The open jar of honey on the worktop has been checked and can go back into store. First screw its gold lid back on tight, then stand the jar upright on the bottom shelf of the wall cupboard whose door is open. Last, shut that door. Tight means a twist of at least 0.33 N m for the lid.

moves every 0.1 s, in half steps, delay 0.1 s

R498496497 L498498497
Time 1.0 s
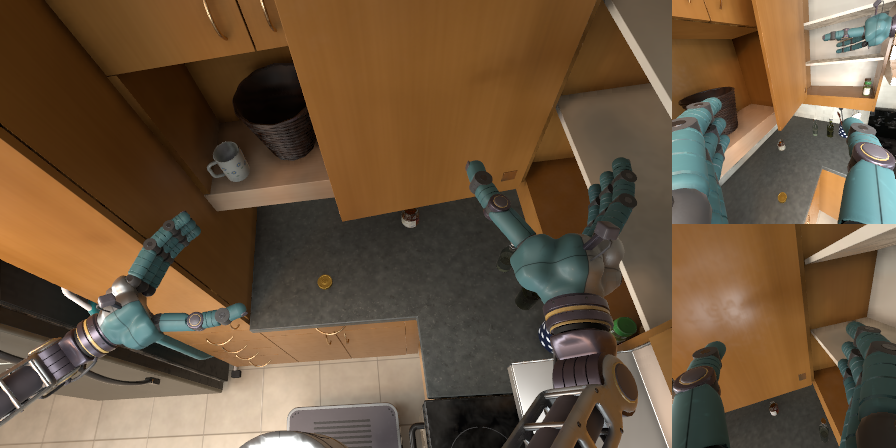C560 R566663355506507600598518493202t500381732i537616735m500616735r463616735e487605203 L397696336582507557556514419201t500620732i537383734m500383734r463383734e339609210

Ri500504499r500504499 L498498497
Ri500517493r500517493
Ri500527487r500527487
Ri500531483r500531483
Ri500522486r500522486
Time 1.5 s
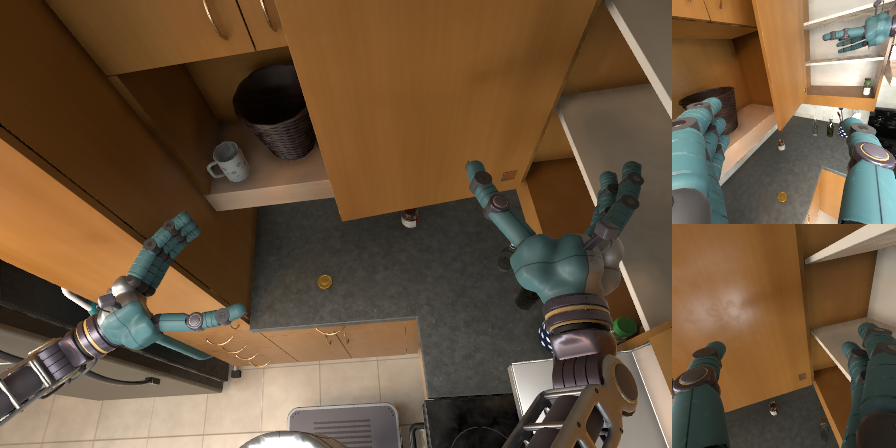C560 R566663355506507600598518493202t500381732i537644722m500616735r463644722e487605203 L397696336582507557556514419201t500620732i537383734m500383734r463383734e339609210

Ri500520485r500520485
Ri500513489r500513489
hold
Rt500501500
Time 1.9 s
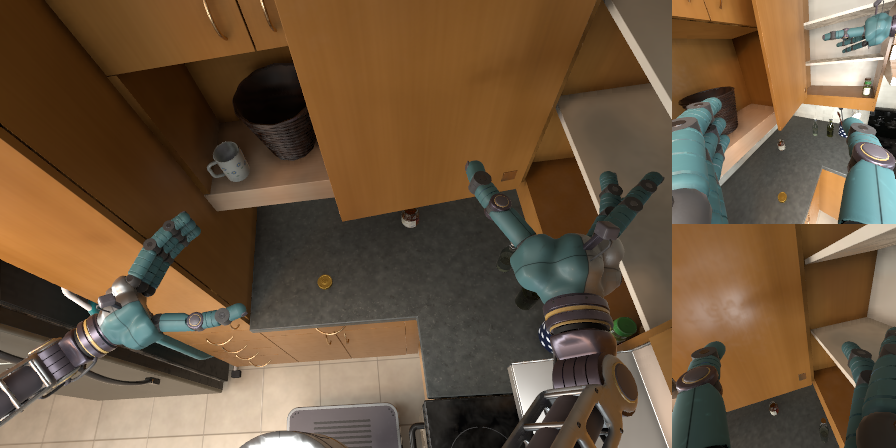C560 R566663355506507600598518493202t500380732i537660710m500616735r463660710e487605203 L397696336582507557556514419201t500620732i537383734m500383734r463383734e339609210

R492500498497498499500t500506500m500494500
R480508502495496499500t500511500m500489500
R462520510488494500500t500511500m500489500
R442534520479490500500t500509499m500489499
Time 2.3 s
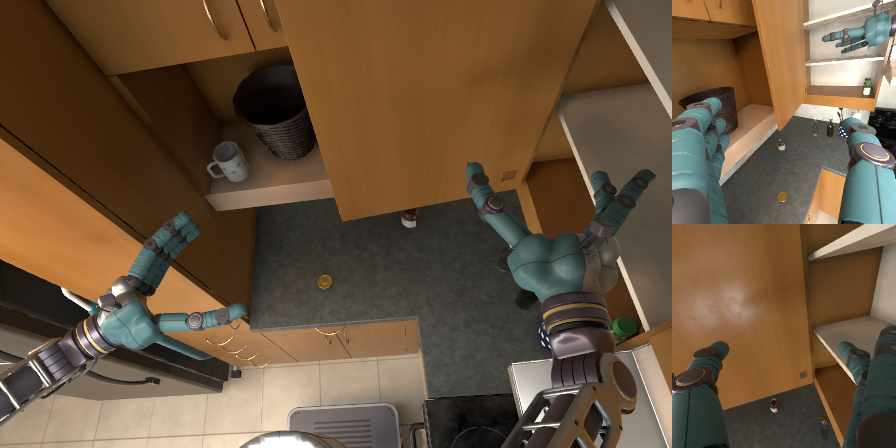C560 R563666356503511599598518495186t500391732i537659712m500606735r463659712e487605203 L397696336582507557556514419201t500620732i537383734m500383734r463383734e339609210

R430546527472486500500t500507499m500489499
R426558532466484497500t500506500m500489500
R432570535463482496500t500507500m500488500
R439578538463482496500t500508500m500487500e518496538
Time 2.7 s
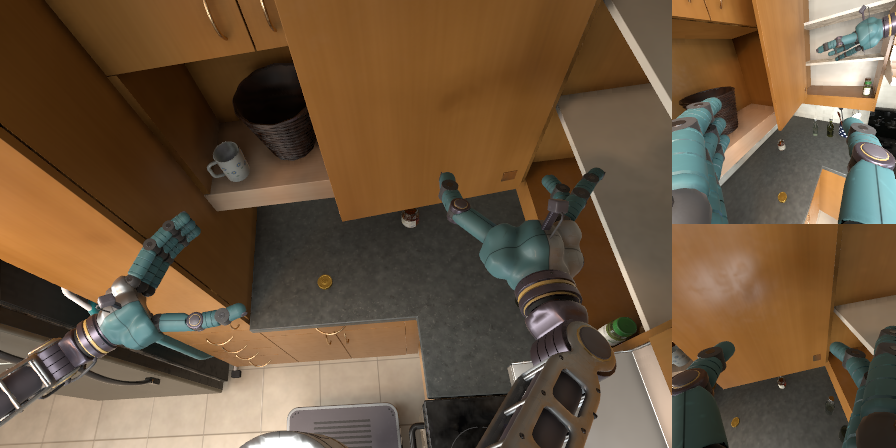C560 R548678363493532595599516501164t500399732i537659712m500591735r463659712e487605204 L397696336581507558556514419201t500620732i537383734m500383734r463383734e339609210

R448586537462484494500t500508500m500488500e526496549
R455590538462486494500t500508500m500488500e534498554
R461592537464488493500t500508499m500487500e545500557
R466598534467490491500t500509499m500488500e551504560
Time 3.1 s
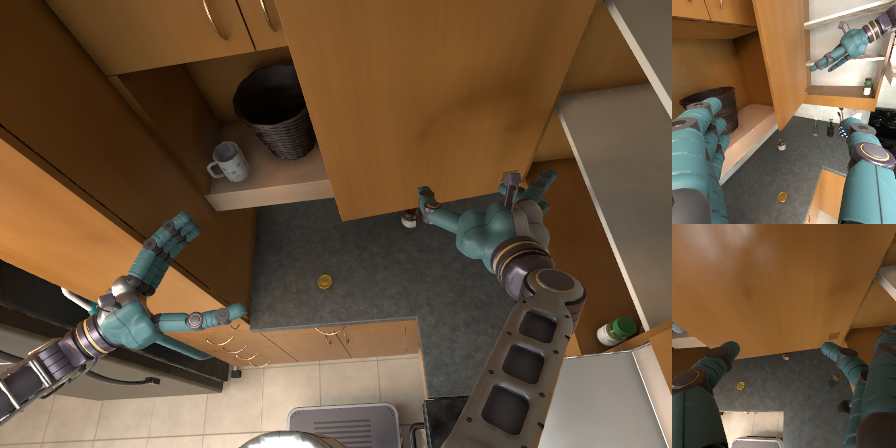C560 R538698371486555582599514508138t500409732i537658712m500575734r463658712e494605215 L397696336581507558556514419201t500620732i537383734m500383734r463383734e339609209

R472600532470492492500t500510500m500488500e556508560
R479602531473494493500t500510500m500488500
R486606527474496492500t500510500m500488500
R490608527477498493500t500511500m500495500
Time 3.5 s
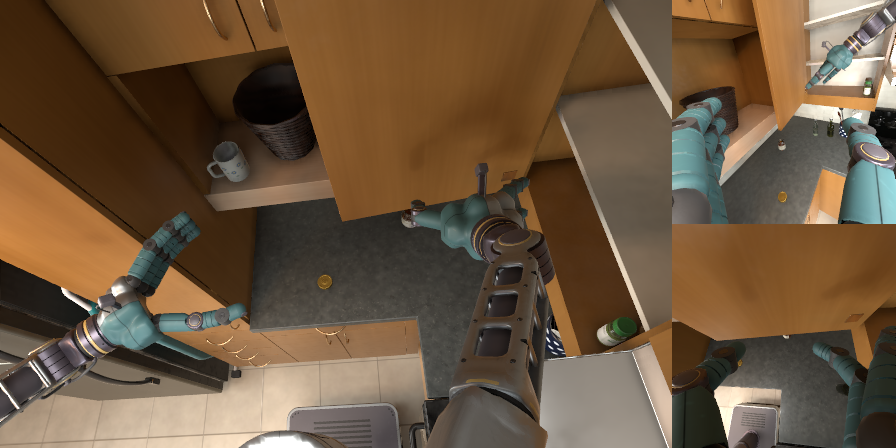C560 R534720377485571568599510510112t500420732i537658712m500560734r463658712e506607227 L397696336581507558556514419201t500620732i537383734m500383734r463383734e339609209

R495606524480502493500t500511500m500496500
R496604521483504494500t500510500
R499602519485506495500t500511500
R497602518488508495500t500512500
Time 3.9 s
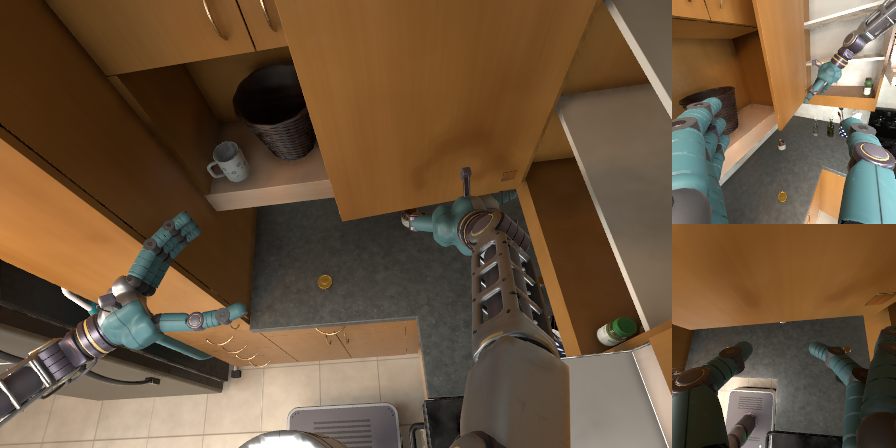C560 R534743382489580558599508507096t500432732i537658712m500557734r463658712e523614238 L397696336581507558556514419201t500620732i537383734m500383734r463383734e339609209

R497600515493510495500t500506500i500504496m500489499r500504496
R495590512495510496500t500502500i500506495m500499500r500506495
R498578508496510498500t500502500m500499500e527528554
R499566505498510497500t500503500m500505501e514522552
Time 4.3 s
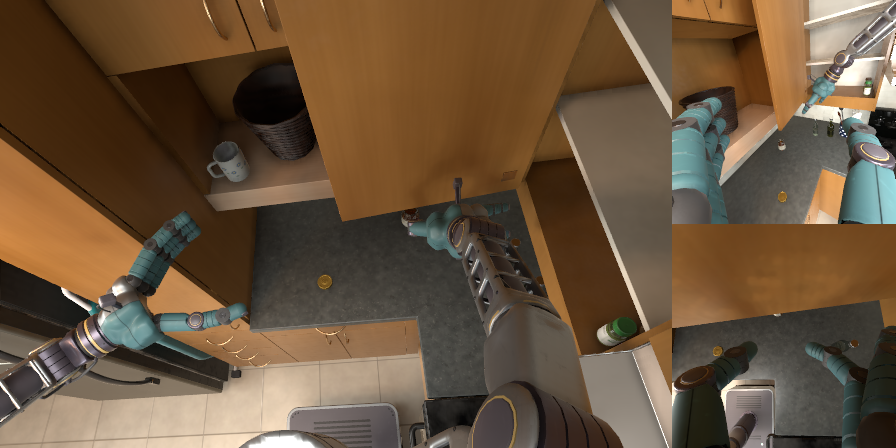C560 R534762387494583555600507501086t500439732i537661710m500553734r463661710e533621250 L397696336581507558556514419201t500620732i537383734m500383734r463383734e340609209

R497554502498508497500i500504496r500504496
R496542500501508497500m500502500
R500536500501508497500i500503497r500503497
R498534501501508497500i500505496r500505496
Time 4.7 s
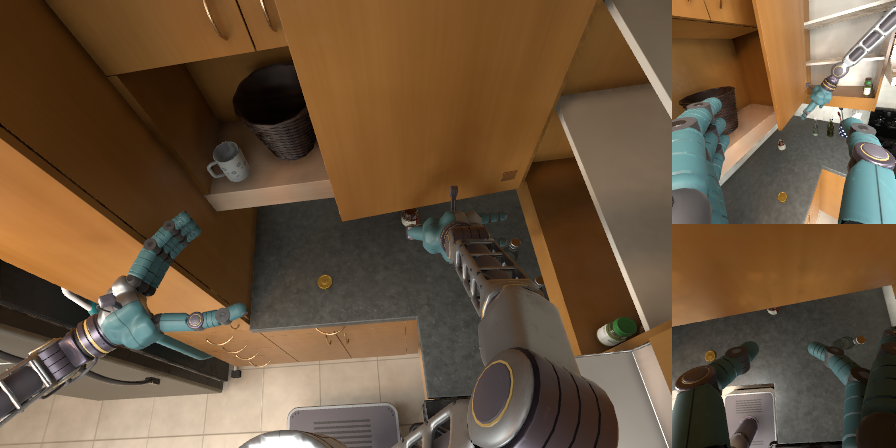C560 R533772388498583555600506496086t500441732i537661710m500555735r463661710e533624258 L397696336581507558556514419201t500620732i537383734m500383734r463383734e340609209

R498536501501506497500
R498534501501506497500i500502498r500502498
R497532499502506499500
R497524502503506498500
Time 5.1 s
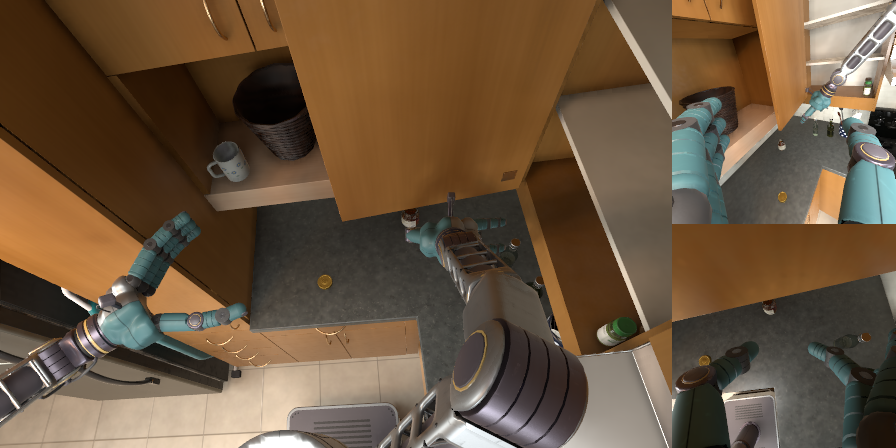C560 R533780389500583556600505492086t500441732i537665706m500555735r463665706e528624266 L397696336581507558556514419201t500620732i537383734m500383734r463383734e339609209

R497520502503508498500
R495520503502506496500
R497522502502506496500
R497522502502506496500
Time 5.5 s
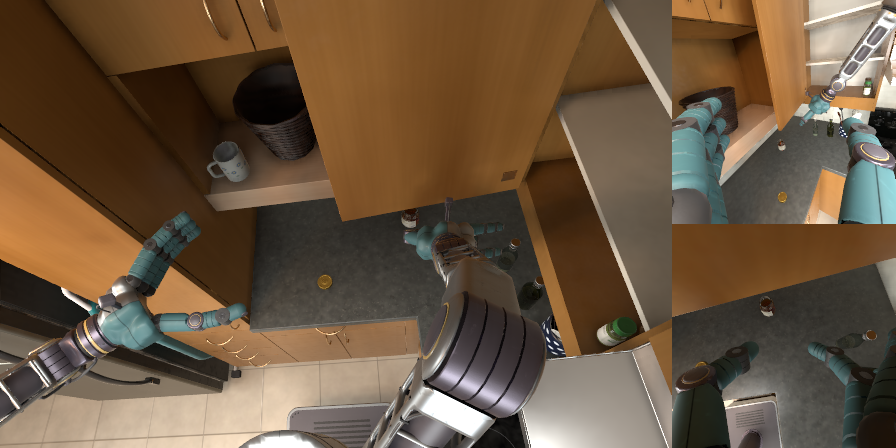C560 R532785390503581558599505488086t500441732i537664707m500555735r463664707e520624275 L397696336581507558556514419201t500620732i537383734m500383734r463383734e340609209

R495522503503506498500
R491526505503508498500e464512549
R485548511510512497500
R473570518516516495500
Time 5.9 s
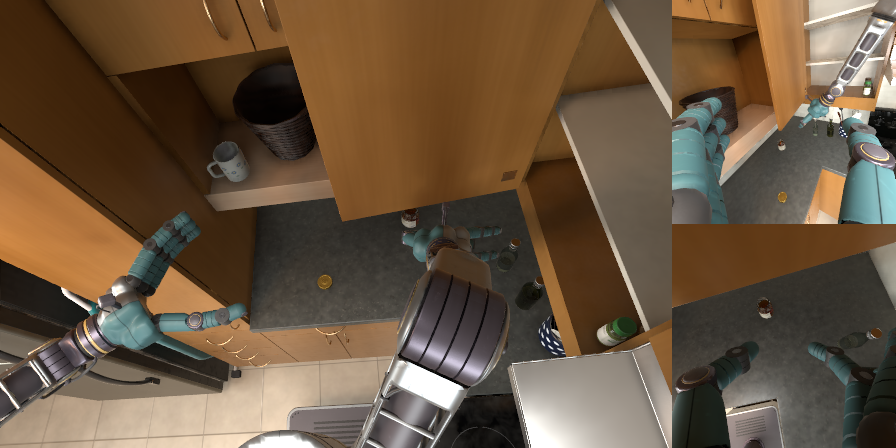C560 R531792392507579561598505483086t500441732i537664707m500555735r463664707e513627285 L397695335581507558556514419201t500620732i537383734m500383734r463383734e339609209

R463580524523516491500
R461576528526514489500
R456572528528510488500e427594621
R456572528529506490500e451610614
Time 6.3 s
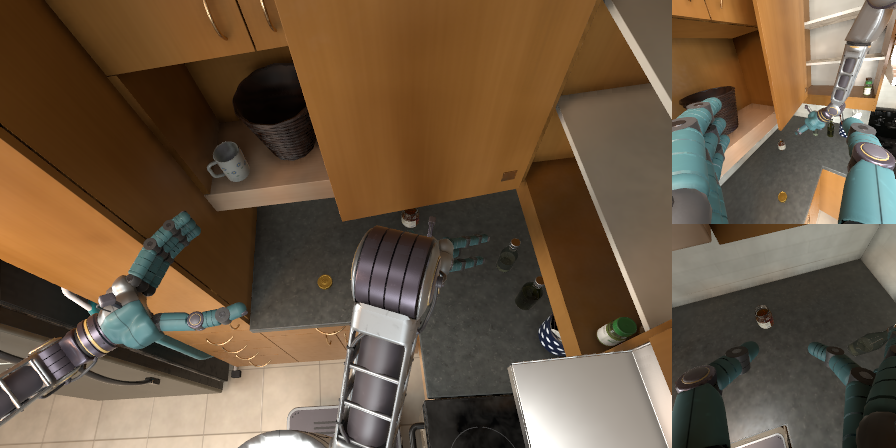C560 R524807399516568572597503475086t500441732i537664707m500555735r463664707e497641309 L397696336581507558556514419201t500620732i537383734m500383734r463383734e340609209

R457572530530502492500e466624608
R461572532530496492500
R467574535530492492500
R475576536530488492500
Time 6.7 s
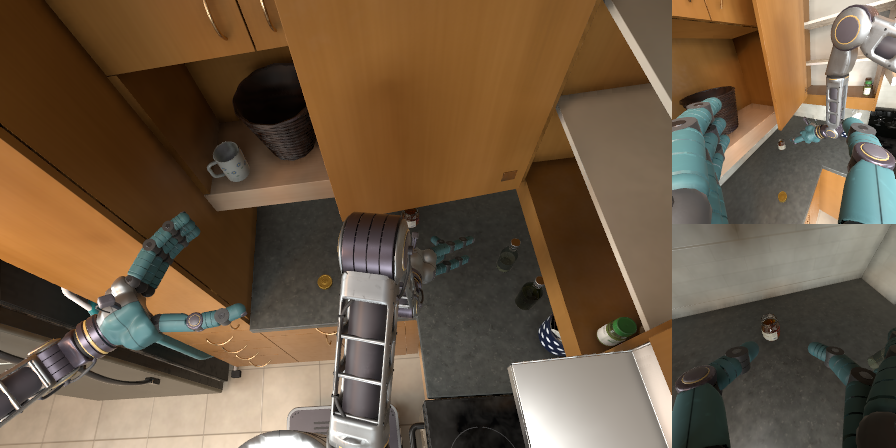C560 R516821407519551584597502477086t500441732i537664707m500555735r463664707e491665328 L397696336581507558556514419201t500620732i537383734m500383734r463383734e340609209

R481580534529484495500e506662570
R491582536529480497500e517668557
R498588536529476497500e528672544
R508592537527476498500e538676529
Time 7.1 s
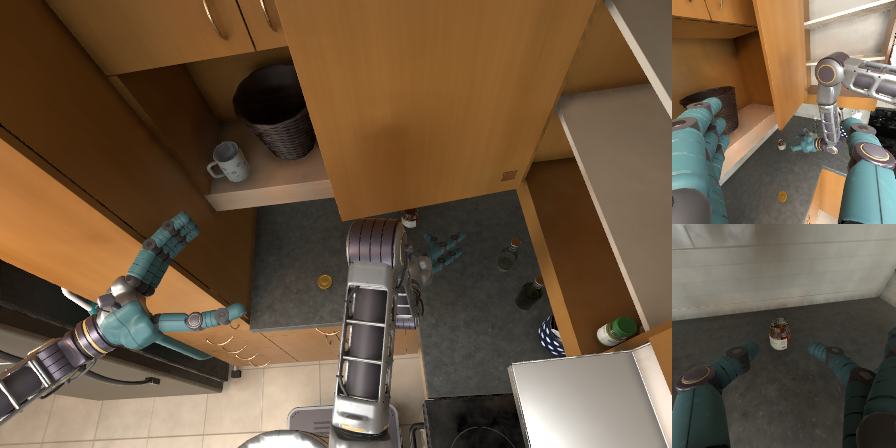C560 R513836416509534594600501490086t500441732i537664707m500555734r463664707e492697340 L397696336581508558556514419201t500620732i537383734m500383734r463383734e340609209

R513584530522478499500e539656515
R513568522518482499500e534626503 Le494500510
R509542511510488501500e525580499
R504520502505494501500
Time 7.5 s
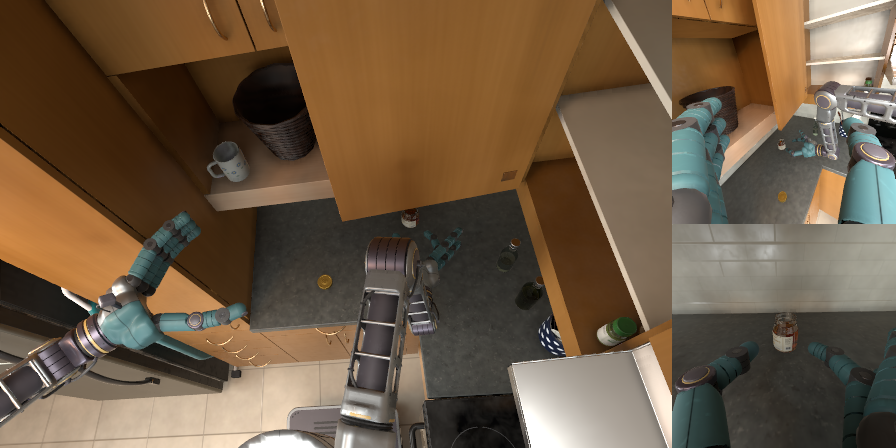C560 R515850422496521598600500504086t500441732i537664707m500555734r463664707e499722341 L397696336581508558556514419201t500620732i537383734m500383734r463383734e340609208

R502506499
hold
hold
hold
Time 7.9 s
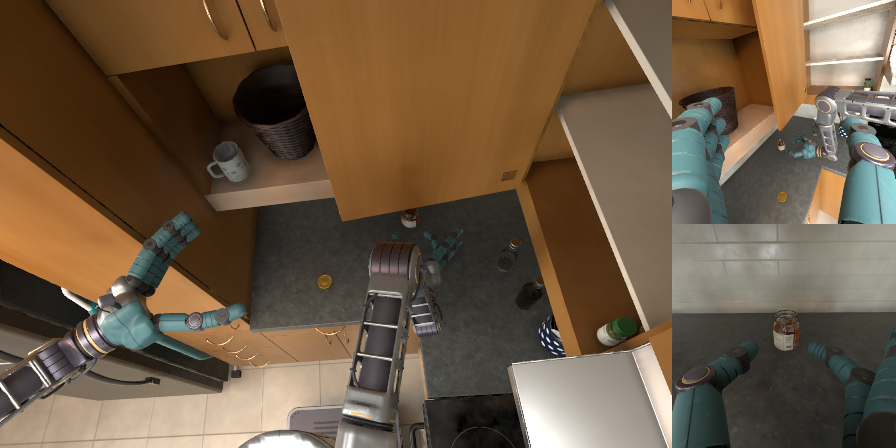C560 R515851422496520598600500504086t500441732i537664707m500555734r463664707e499724341 L397696336582507557556514419201t500620732i537383734m500383734r463383734e340609209

hold
hold
R500496496
R500494496
hold
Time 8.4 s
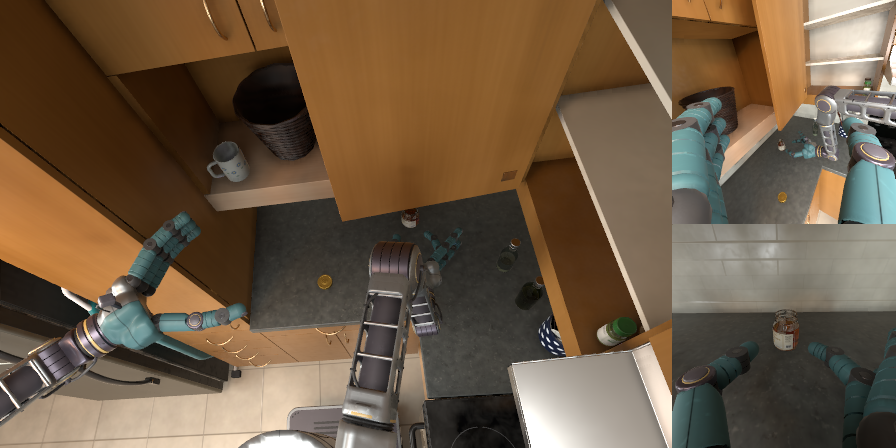C560 R515851422496521598600500504086t500441732i537664707m500555734r463664707e499724341 L397696336582507557556514419201t500620732i537383734m500383734r463383734e340609209

hold
hold
R500498507 Lt500495500i500505500m500505500r500505500
R500500521 Lt500490500i500510500m500510500r500510500
R501506541502500499500 Lt500488500i500512500m500512500r500512500
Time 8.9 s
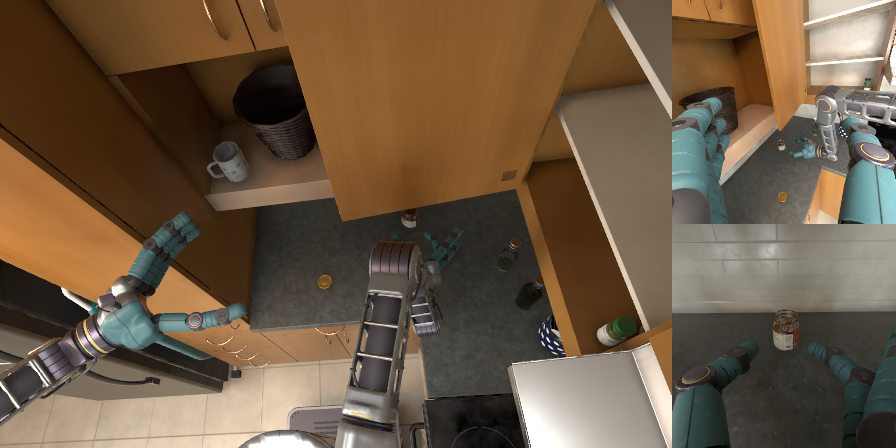C560 R515851423496520598600500504086t500441732i537664707m500555734r463664707e500724341 L397696336582507557556514419201t500616732i537387735m500387735r463387735e340609209

R502512559e496526500 Lt500490500i500511500m500511500r500511500
R500514572503500501500e491532501 Lt500492500i500511500m500511500r500511500
R500514576503500501500t500503500m500497500e493534500 Lt500494500i500511500m500511500r500511500
R498512568t500505500m500495500e491532501 L504500500496500500500t500494500i500511500m500511500r500511500
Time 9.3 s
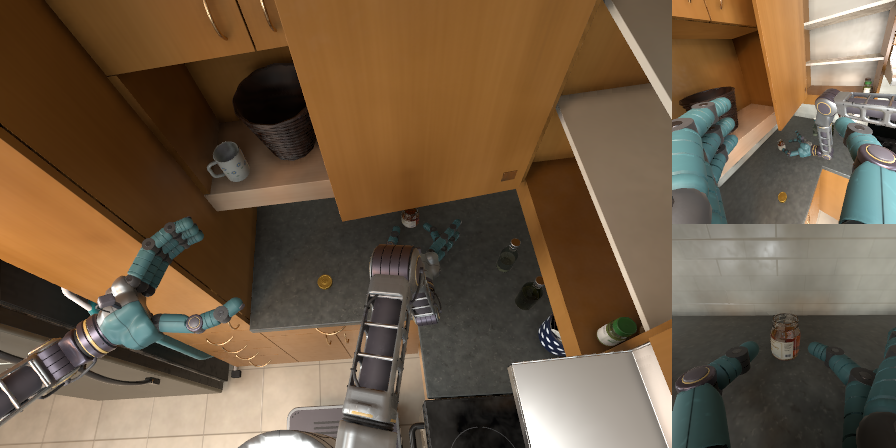C560 R516854436495518598600500505086t500441732i537664707m500555734r463664707e499731341 L397696336581507558556514419173t500604732i537403735m500403735r463403735e340608209

R498508557t500505500m500495500e491522501 L509498504491500501500t500493500i500511500m500511500r500511500
R498500540499502498500t500505500m500495500 L520500514483502503500t500492500i500511500m500511500r500511500
R499498526t500505500m500495500 L526504522477502504500t500491499i500511500m500511500r500511500
R498498513t500505500m500495500 L536510530468500505500t500491499i500511500m500511500r500511500
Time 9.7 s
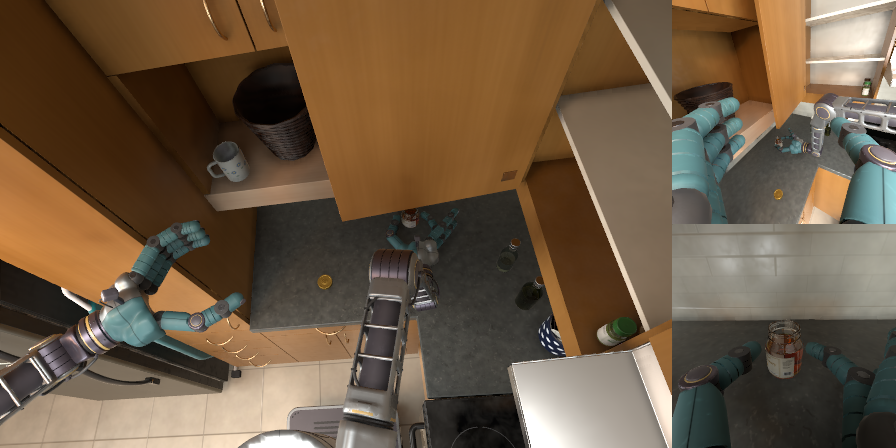C560 R516856447495517598600500505075t500446732i537664707m500550735r463664707e498734341 L400697338582513556555508417150t500595733i537417735m500417735r463417735e340609209

R498498504t500505500m500495500 L542514533464500505500t500491499i500512500m500512500r500512500
Rt500505500m500495500 L544518537462498506500t500490500i500512500m500512500r500512500
Rt500505500m500500499 L542522536461494509500t500490500i500512500m500512500r500512500
Rt500501500m500501500 L539528535461490509500t500489500i500512500m500512500r500512500
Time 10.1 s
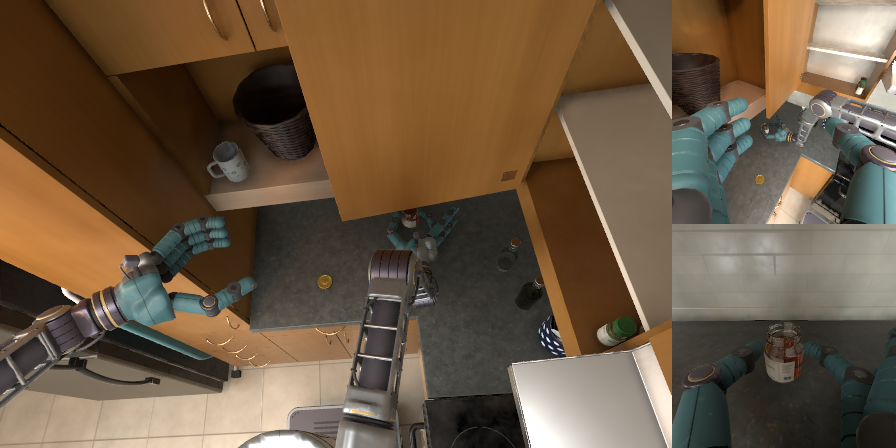C560 R516856448496518598600500504065t500452732i537664707m500545735r463664707e498734341 L408701346582529550555487417125t500584732i537431735m500431735r463431735e339609213

R499496498t500510497i500496504m500484496r500496504 L540530532463488508500t500489500i500512500m500512500r500512500
Rt500520495i500491508m500467491r500491508 L537538532465486507500t500489500i500512500m500512500r500512500
Rt500528491i500490508m500456484r500490508 L535544533466484508500t500489500i500505500m500505500r500505500
Ri500490508m500457485r500490508 L534550531467482507500t500488500i500505500m500505500r500505500
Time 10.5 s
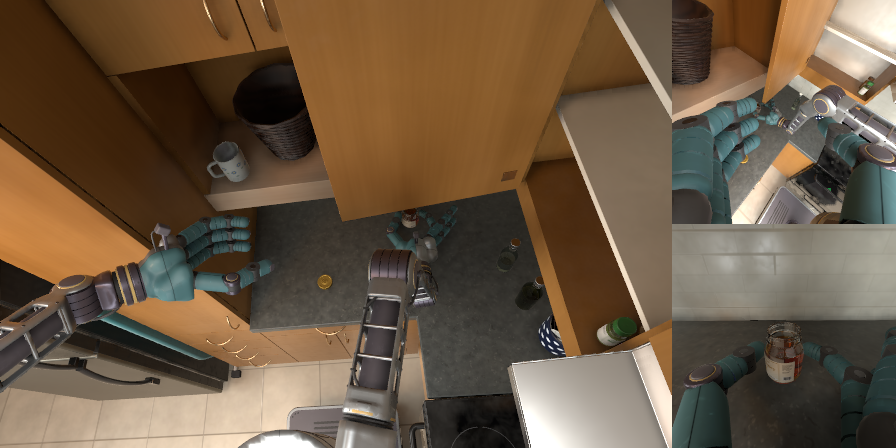C560 R516856448496518598600500504061t500454732i537658712m500543734r463658712e498734341 L416709353577546545561468428097t500572732i537446735m500446735r463446735e337609221

Rt500529491i500490508r500490508 L531556529467480507500t500488500i500504500m500504500r500504500
Ri500490507r500490507 L528562525467478507500t500488500
Ri500489507r500489507 L526568524469476506500t500499500i500501500m500501500r500501500
L524574525472474507500t500494499i500505499m500505499r500505499
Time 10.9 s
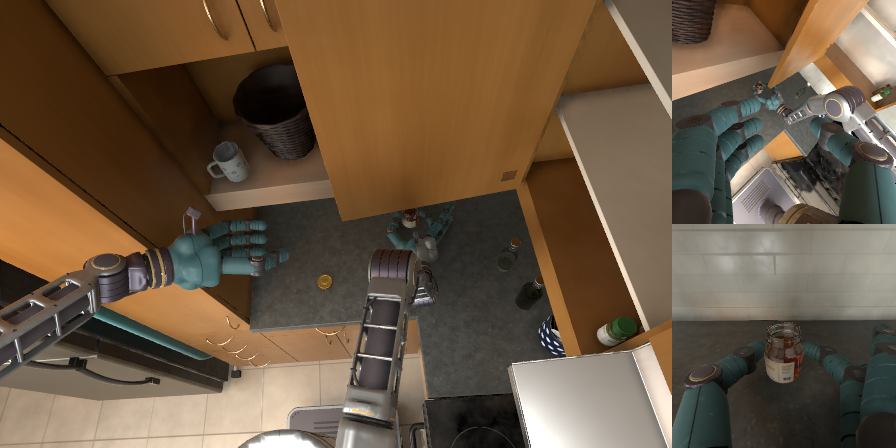C560 R516856448496518598600500504061t500454731i537645722m500543734r463645722e498734341 L422722359569560541571456445080t500558732i537449735m500449735r463449735e334611234

R499492498i500491505r500491505 L520580523474472506500t500498500i500501500m500501500r500501500
R498482497i500491505r500491505 L517582520475470508500t500495500
R496474493i500492505r500492504 L514584520476470507500t500497500i500501500m500501500r500501500
R489468485502498499500i500493503r500493503 L512582516479472508500t500499500i500499500m500499500r500499500
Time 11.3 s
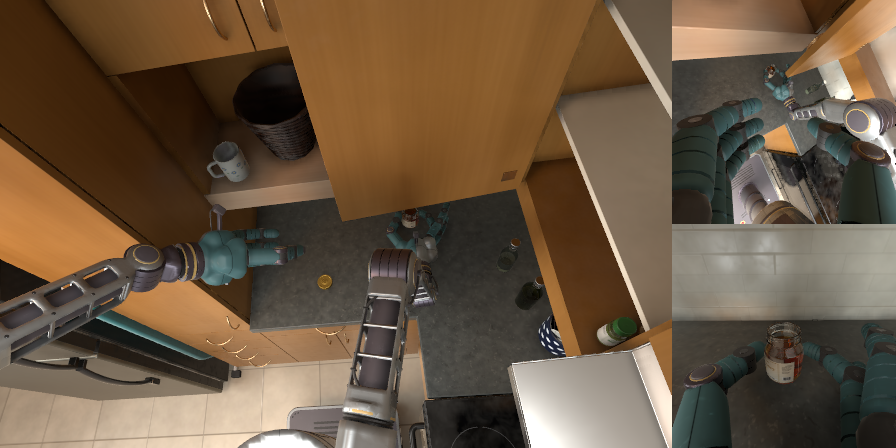C560 R515856448496518598600500504061t500454731i537634728m500543734r463634728e498731341 L426740365559571540581450469075t500555732i537451735m500451735r463451735e335614250

R480470474502496499500i500496502r500494502 L508580514482474508500t500498500
R469472463501494502500r500494502e488482503 L505578513484474509500e548510571
R456478445501490502500i500497501r500496502e483488503 L504586514483470510500e560510576
R441486430503488501500 L503598517481468511500e581512583
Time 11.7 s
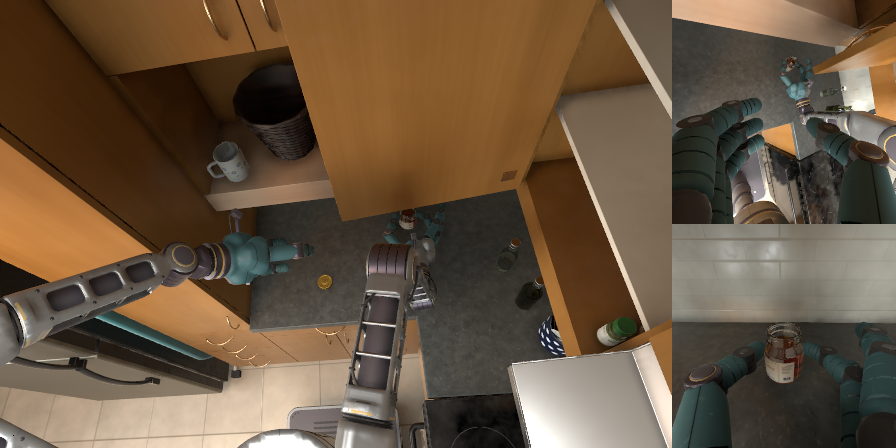C560 R511851442493519598600500507061t500454731i537629731m500543734r463626731e495725342 L428756369548578539587451491074t500553732i537451735m500451735r463451735e343616264

R433492416503488501500 L502604520481468511500e603514586
R426496413503486501500i500498501 L500606521482468513500e622518582
R427494411503486501500 L500606523481468516500e640522578
R426496409503484501500 L500608523481468518500e656530578
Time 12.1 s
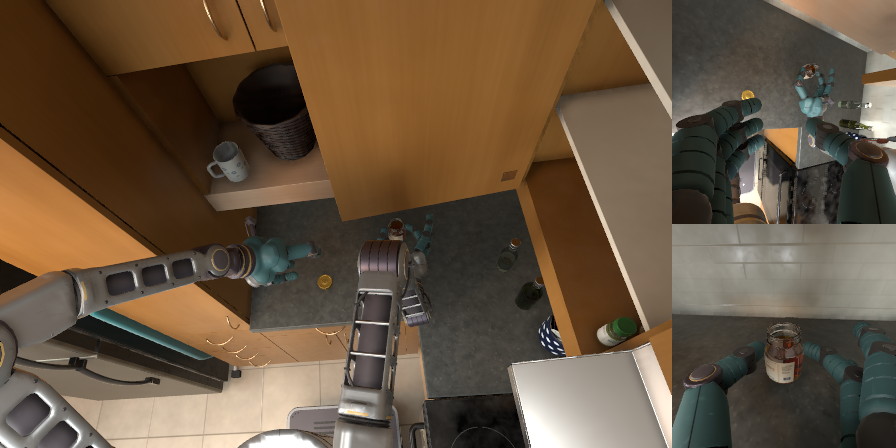C560 R498850426486519597599500515061t500454731i537625732m500543734r463624732e491724343 L429778374536586535589457517074t500553732i537450735m500450735r463450735e362620280

R425496407504484502500 L501606525481470518500e664542576
R423496408504484502500 L500604528481472518500e664556571
R423496408504484502500 L500602532479472519500e659572570
R422496409503484501500 L501600537477474520500e650588570
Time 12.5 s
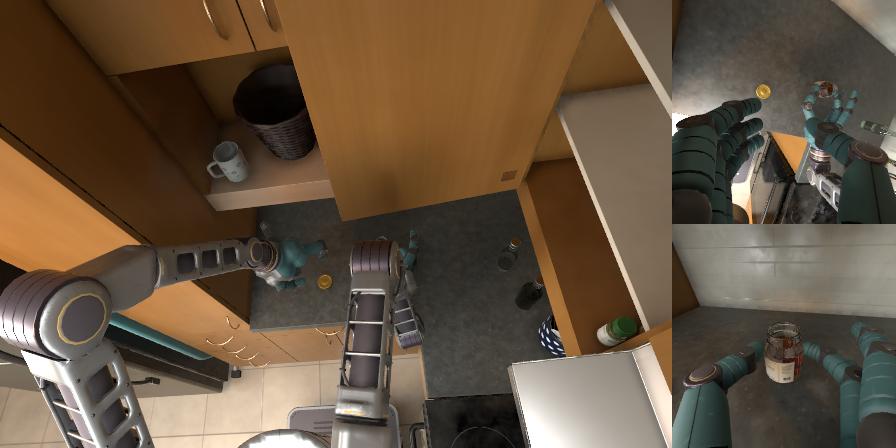C560 R483850407477519595597500523061t500454731i537624733m500543734r463624732e486726343 L429800379520594526587470540074t500553732i537450735m500450735r463450735e390630294

R421496407503484501500 L502594538475478521500e632600571
R423496408504484502500 L503590540474482520500e615612570
R424496405502484503500 L502588536477484516500e594618566
R422496406502482503500e514532496 L503586529481488511500e568614562
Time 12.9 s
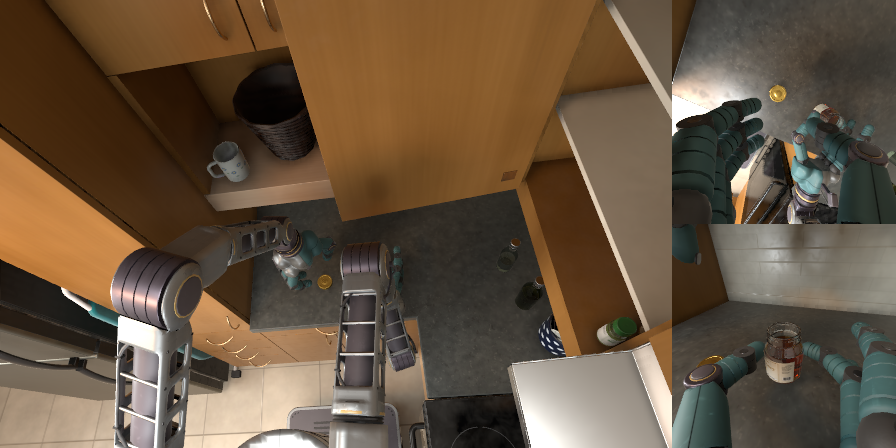C560 R468850389468519593595499532061t500454731i537624733m500543734r463624732e479731344 L429819387505600508582492557074t500553732i537450735m500450735r463450735e413651308

R423496408503484501500e560530493 L501580518490494506500
R431498413503484501500e588532488 L499570510497496502500
R441504426502484503500e580536486 L497554499
R453508444502486503500e576536483 L496532498
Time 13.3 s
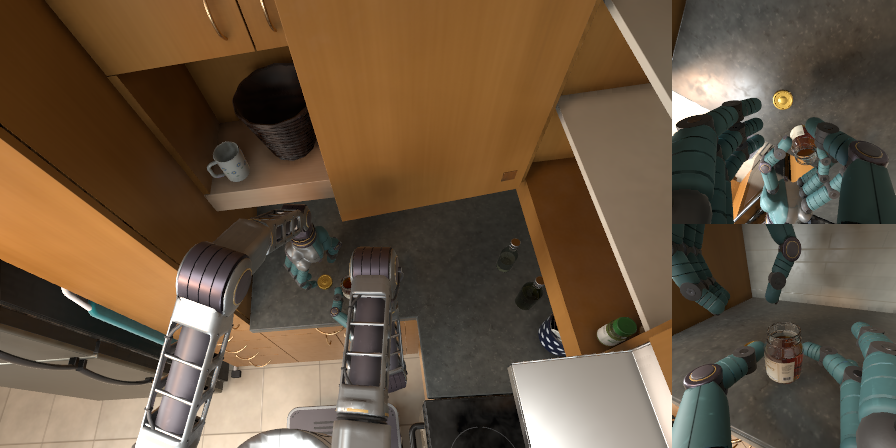C560 R454851371461519590592499540061t500454731i537624733m500543734r463624732e492736342 L430836391499600498579502561074t500553732i537450735m500450735r463450735e419667316

R470516464e568538481 L498512497
R484524481499492503500e561534481
R496522493e547524484
R498518497e540518486
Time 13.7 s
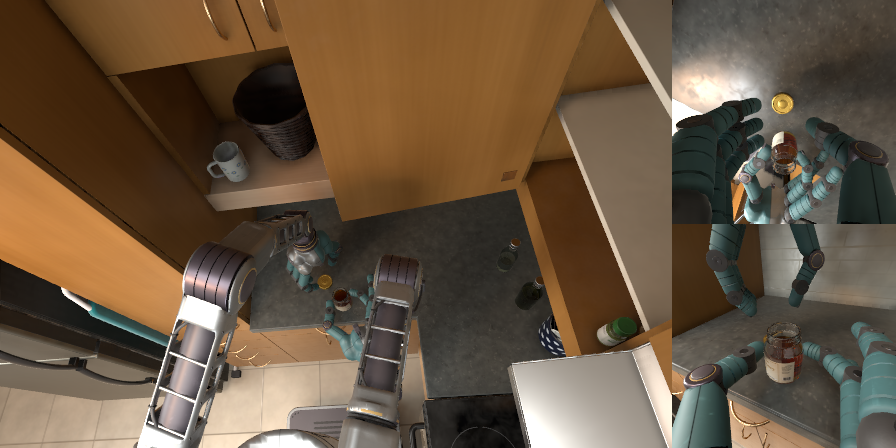C560 R449855365458518589590500543061t500454731i537624733m500543734r463624732e503743339 L430839391500600500579500561074t500553732i537450735m500450735r463450735e419667317

R498508497e537508488
R498502497e529504490 L496496498
Re518500494
hold
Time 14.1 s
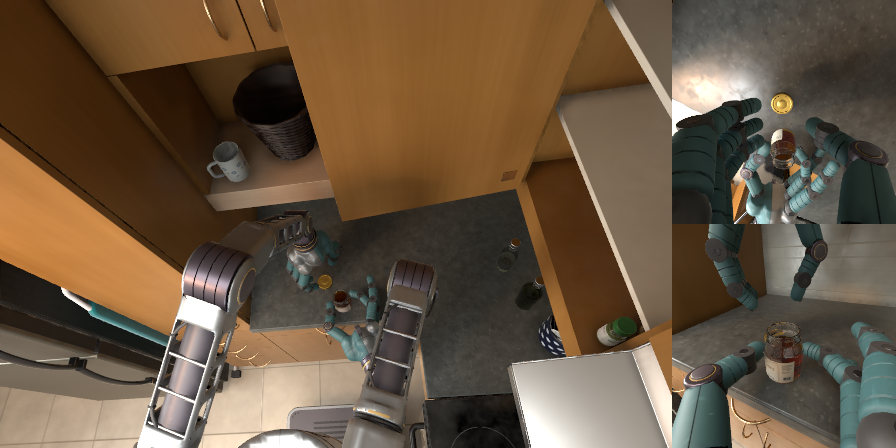C560 R449857365456517588590500544061t500454731i537624733m500543734r463624732e509745337 L430839391500600500579500561074t500553732i537450735m500450735r463450735e419667317

hold
hold
hold
hold
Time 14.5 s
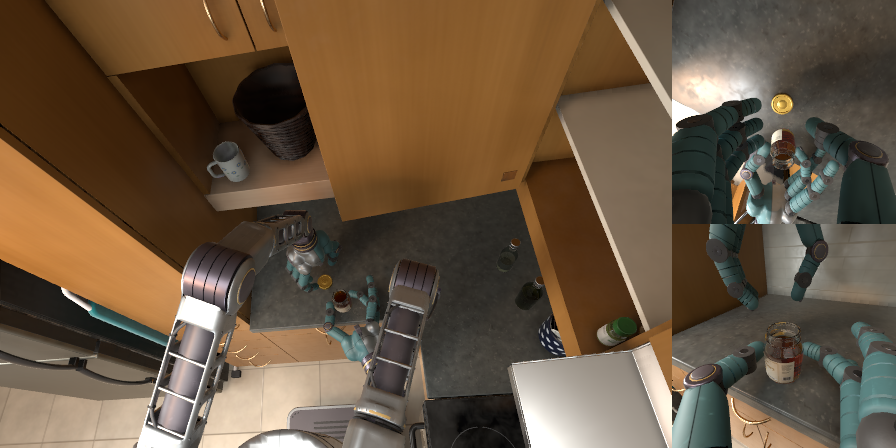C560 R448857365456517588589500545061t500454731i537624733m500543734r463624732e509744337 L429839391500600500579500561074t500553732i537450735m500450735r463450735e419667317

L498494497
L497492495
hold
hold
